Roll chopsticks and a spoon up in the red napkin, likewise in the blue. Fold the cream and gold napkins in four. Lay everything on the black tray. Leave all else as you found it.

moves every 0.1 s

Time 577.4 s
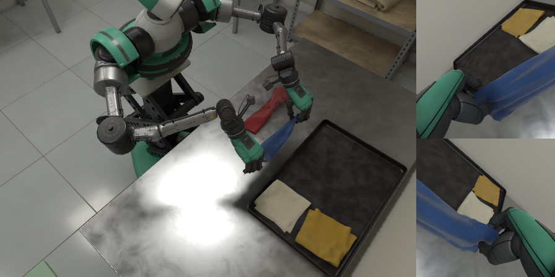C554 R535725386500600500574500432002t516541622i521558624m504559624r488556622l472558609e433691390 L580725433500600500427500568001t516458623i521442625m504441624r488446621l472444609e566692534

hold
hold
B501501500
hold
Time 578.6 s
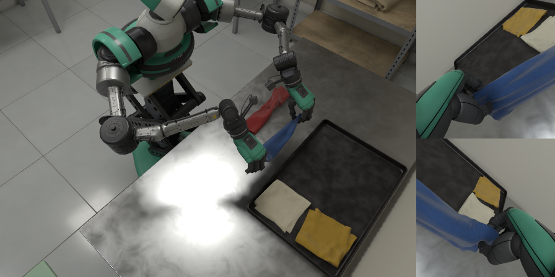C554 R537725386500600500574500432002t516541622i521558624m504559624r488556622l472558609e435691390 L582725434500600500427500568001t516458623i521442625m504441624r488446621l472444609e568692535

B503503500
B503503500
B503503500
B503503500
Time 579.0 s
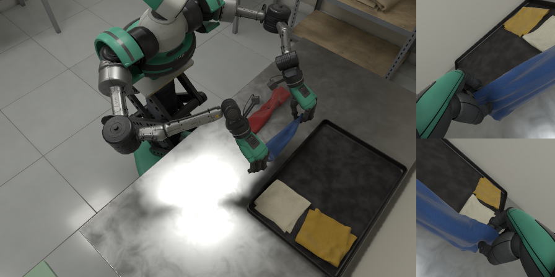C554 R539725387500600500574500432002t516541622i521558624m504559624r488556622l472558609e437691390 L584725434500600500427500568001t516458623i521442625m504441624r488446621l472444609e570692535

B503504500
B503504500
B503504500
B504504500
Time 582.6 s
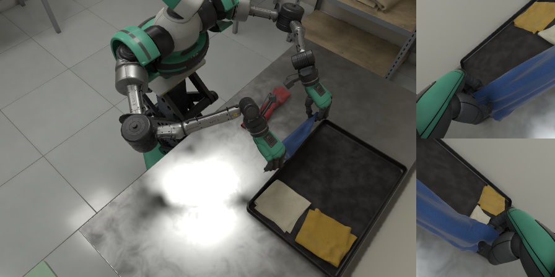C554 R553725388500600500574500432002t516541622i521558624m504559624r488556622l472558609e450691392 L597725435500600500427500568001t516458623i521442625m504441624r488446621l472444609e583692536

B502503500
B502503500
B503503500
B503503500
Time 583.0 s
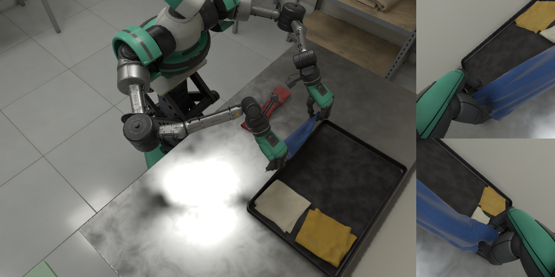C554 R554725388500600500574500432002t516541622i521558624m504559624r488556622l472558609e452691392 L599725436500600500427500568001t516458623i521442625m504441624r488446621l472444609e585692537

B503504500
B503504500
B503504500
B503504500
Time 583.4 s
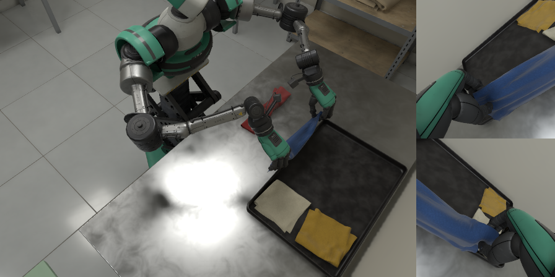C554 R556725389500600500574500432002t516541622i521558624m504559624r488556622l472558609e454691392 L601725436500600500427500568001t516458623i521442625m504441624r488446621l472444609e587692537

B504504500
B504504500
B503504500
B503504500
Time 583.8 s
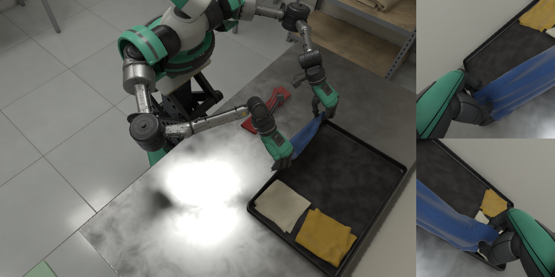C554 R559725389500600500574500432002t516541622i521558624m504559624r488556622l472558609e457691392 L603725436500600500427500568001t516458623i521442625m504441624r488446621l472444609e589692537

B504504500
B504504500
B503504500
B503504500
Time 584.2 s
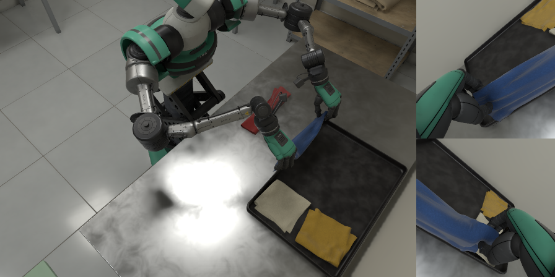C554 R561725389500600500574500432002t516541622i521558624m504559624r488556622l472558609e459691393 L606725436500600500427500568001t516458623i521442625m504441624r488446621l472444609e591692538

B503504500
B503504500
B503504500
B503503500
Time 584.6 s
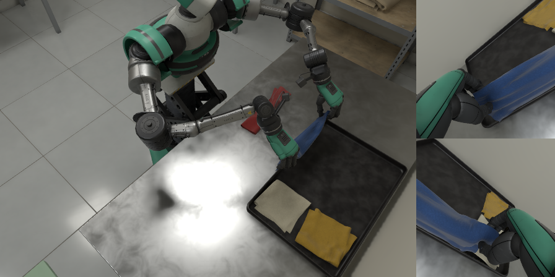C554 R563725390500600500574500432002t516541622i521558624m504559624r488556622l472558609e461691393 L608725437500600500427500568001t516458623i521442625m504441624r488446621l472444609e594692538

B503503500
B503503500
B503503499
B502502500
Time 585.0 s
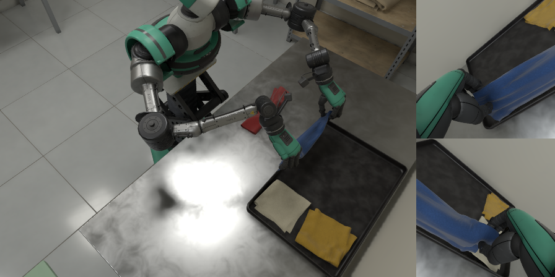C554 R565725390500600500574500432002t516541622i521558624m504559624r488556622l472558609e463691393 L609725437500600500427500568001t516458623i521442625m504441624r488446621l472444609e595692538

B502502500
B502502500
B501502500
B501502500
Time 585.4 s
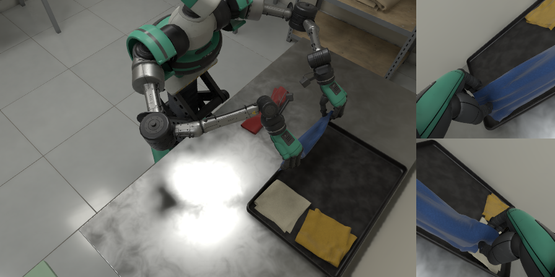C554 R566725390500600500574500432002t516541622i521558624m504559624r488556622l472558609e464691393 L611725437500600500427500568001t516458623i521442625m504441624r488446621l472444609e596692538

hold
hold
hold
hold
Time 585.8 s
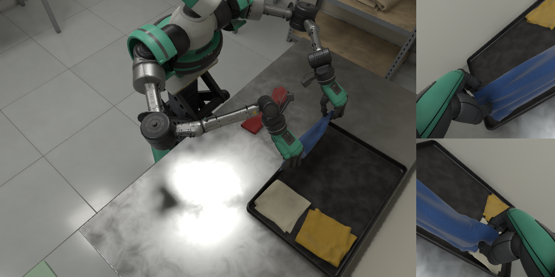C554 R566725390500600500574500432002t516541622i521558624m504559624r488556622l472558609e464691393 L611725437500600500427500568001t516458623i521442625m504441624r488446621l472444609e597692538

B501501500
hold
B502502500
B502502500
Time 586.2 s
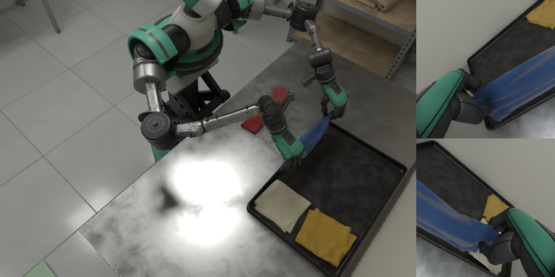C554 R567725390500600500574500432002t516541622i521558624m504559624r488556622l472558609e465691393 L612725437500600500427500568001t516458623i521442625m504441624r488446621l472444609e597692538

B502503500
B502503500
B503504500
B504504500
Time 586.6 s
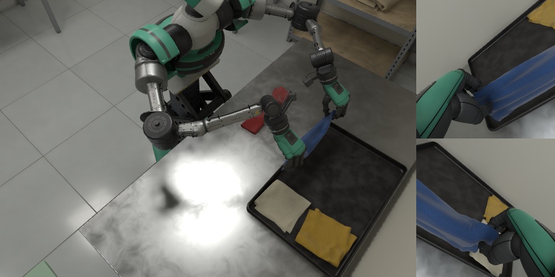C554 R568725390500600500574500432002t516541622i521558624m504559624r488556622l472558609e466691394 L613725437500600500427500568001t516458623i521442625m504441624r488446621l472444609e599692538

B504504500
B503503500
B503503500
B503504500
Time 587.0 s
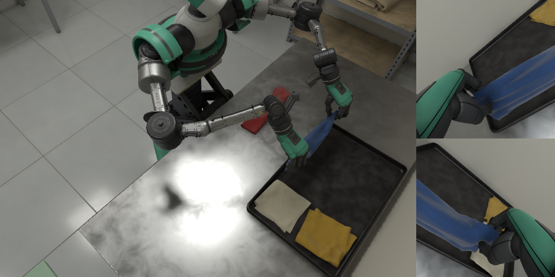C554 R571725390500600500574500432002t516541622i521558624m504559624r488556622l472558609e469691394 L615725437500600500427500568001t516458623i521442625m504441624r488446621l472444609e601692539

B503504500
hold
B502502500
hold
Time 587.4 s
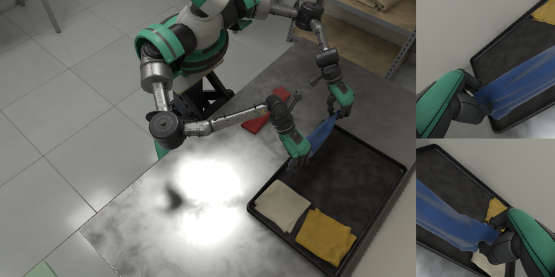C554 R572725391500600500574500432002t516541622i521558624m504559624r488556622l472558609e470691394 L617726438500600500427500568001t516458623i521442625m504441624r488446621l472444609e603692539

hold
hold
hold
hold
